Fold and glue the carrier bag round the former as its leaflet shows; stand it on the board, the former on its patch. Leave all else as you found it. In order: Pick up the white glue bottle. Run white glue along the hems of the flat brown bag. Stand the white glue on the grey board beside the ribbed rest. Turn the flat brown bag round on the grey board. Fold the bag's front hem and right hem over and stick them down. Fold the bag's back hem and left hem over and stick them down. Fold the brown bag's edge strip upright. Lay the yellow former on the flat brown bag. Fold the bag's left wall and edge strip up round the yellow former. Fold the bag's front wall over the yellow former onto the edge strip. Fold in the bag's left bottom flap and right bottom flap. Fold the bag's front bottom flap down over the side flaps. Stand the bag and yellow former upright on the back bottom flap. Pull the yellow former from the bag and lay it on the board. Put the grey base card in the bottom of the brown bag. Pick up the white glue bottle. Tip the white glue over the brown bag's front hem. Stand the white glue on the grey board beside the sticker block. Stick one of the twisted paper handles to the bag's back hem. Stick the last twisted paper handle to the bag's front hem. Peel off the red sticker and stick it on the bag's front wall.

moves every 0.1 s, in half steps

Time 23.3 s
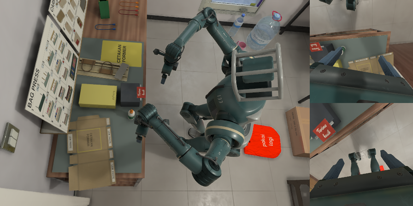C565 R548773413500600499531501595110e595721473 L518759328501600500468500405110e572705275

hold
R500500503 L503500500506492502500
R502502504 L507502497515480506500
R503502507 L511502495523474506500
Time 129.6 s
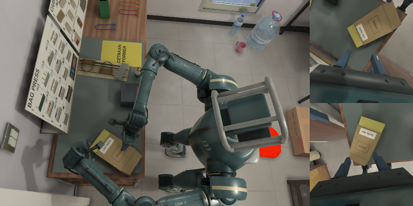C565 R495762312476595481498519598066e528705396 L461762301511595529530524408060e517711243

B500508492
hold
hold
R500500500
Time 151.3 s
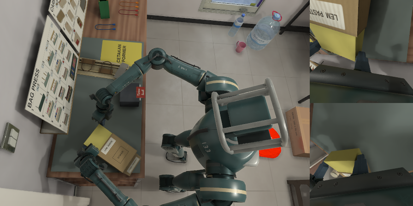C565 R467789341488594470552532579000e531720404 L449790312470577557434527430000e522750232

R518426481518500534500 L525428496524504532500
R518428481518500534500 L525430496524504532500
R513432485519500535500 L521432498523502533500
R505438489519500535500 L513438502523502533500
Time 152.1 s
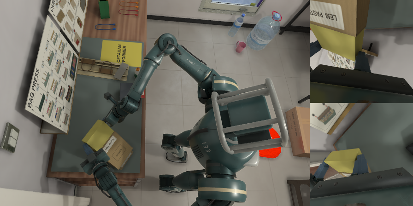C565 R471764339444583497537528588000e536696404 L453765309444535575424512436000e534755213

R502460490519498535500 L509462504523502533500
R505462489519498535500 L511464505523502533500
R512466486519498535500 L517468500523504533500
R519474479519498535500 L526476494523504533500
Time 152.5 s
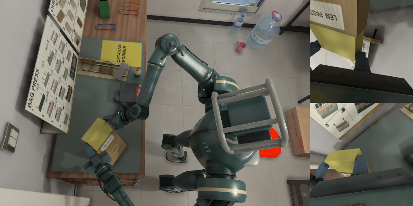C565 R472757337426567508531523592000e537690399 L455758308438509578422503438000e539759210

R529482472519498535500 L536484486521502532500
R540486467519498535500 L547488482521502532500
R547488464519498535500 L554490479522502535500
R548490463520498534500 L556492476522502535500
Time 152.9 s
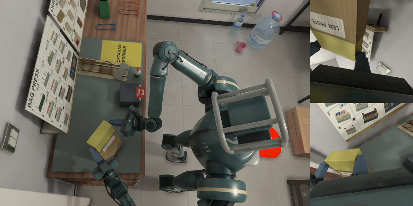C565 R480754332413546517527516595000e533687386 L462755303439483577422494437000e544758204

R537492468515498528500 L547496482516504526500
R518494481 L528496495510504514500
R503496492501498506500
L506498509
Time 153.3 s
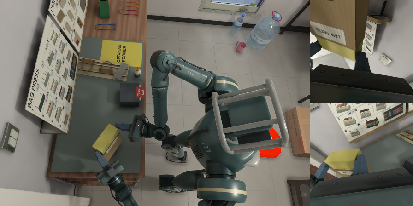C565 R486753329408534520525512596000e532688377 L468755300442470575423490437000e547759202

hold
R497498493499496502500
hold
hold
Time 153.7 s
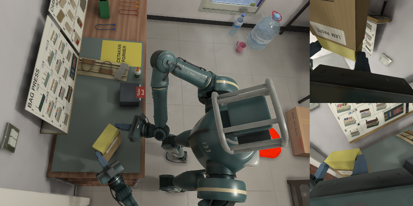C565 R486753329408534520525512596000e532688377 L468755300442470576423490437000e547759202

R500508493503498507500 L507508507502502504500
R503520492505498511500 L508520506504502508500
R499528494 L504530508504502508500
R492528497 L499530512
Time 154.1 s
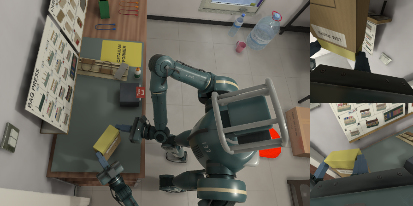C565 R486757328407530521525510596000e530691374 L468758300443466575424488436000e547761203

R492526497 L499528512
R495524497 L503524510
R496520495 L504522508
R499518494 L504518508
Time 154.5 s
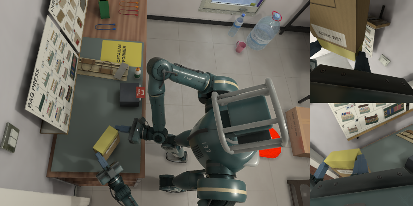C565 R485763329407529521525510596000e528694372 L467764300443465574424488436000e547763205

L504510508
R497504493 L504506508
hold
hold
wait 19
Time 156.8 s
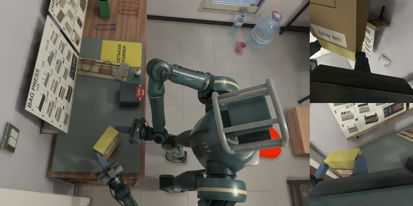C565 R485763329406529521525511596000e528695372 L467764300443464574424488436000e547763206

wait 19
R503498502 L498502499
R509492511 L492496490
R514480522 L487482481
R516472526 L484470477
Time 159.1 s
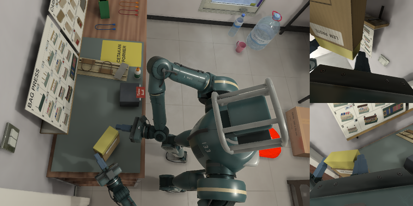C565 R487762331406529520524511597000e529693374 L466763298444465575423488437000e546761205

R510480517 L490478483
hold
R500500500
hold
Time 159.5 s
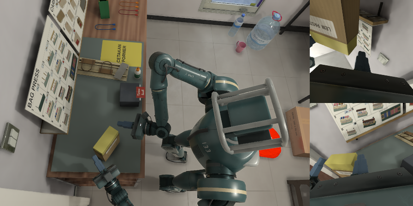C565 R488759333406529519523511597000e530691377 L465760296444465575423488437000e546759203

R502500501497500500500 L500500500498500499500
R500498507485498497500 L500494500492500497500
R499498516471498492500 L502486501483498496500
R498496520464498489500 L503482502479498495500
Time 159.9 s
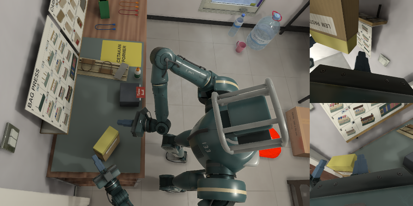C565 R488759336407535514523523594000e531690383 L465758296443472577423485438000e547757202

R499498519465498488500 L505482503477498494500
R497498518465498488500 L503484502477498494500
R497498518463500486500 L502484504477498494500
R497500518463502486500e529506569 L503484507477500494500
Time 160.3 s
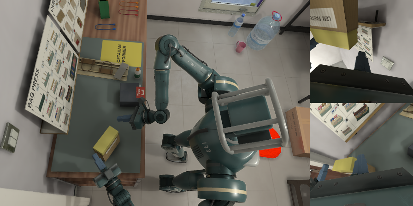C565 R487758340411546503526545586000e536691399 L465755297441488580423478440000e548753198

R499500516463502486500 L503484507477500494500
R500502514465502488500 L504486505477500494500
R499504516466504486510 L505486506476502496510
R499504516464504485509 L506486509476502496508
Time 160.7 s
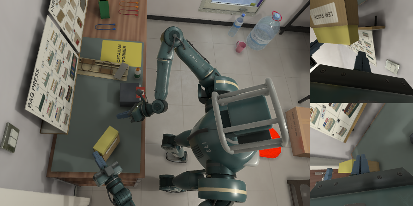C565 R487758343416554493533562571007e542694413 L466752299441504581422471445004e546747196

R500504514464504485513 L506486509476502496514
R501506513465506483500 L506488509475504494500e484454499
R498508513467506484513 L506486509475504494514e483450500
R498506510467506484500 L506488509475504494500e484454501
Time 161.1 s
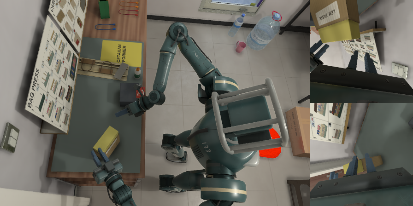C565 R486760346422560481543573553022e549699423 L468749300444520580419465452020e543737196

R499508512465508483504 L505488511475504494504e481452506
R500510510465508483500 L508488513475506494500e480456511
R499512509467508481507 L508490513475508494507e481466513
R497510508468508483500 L508490513473508496500
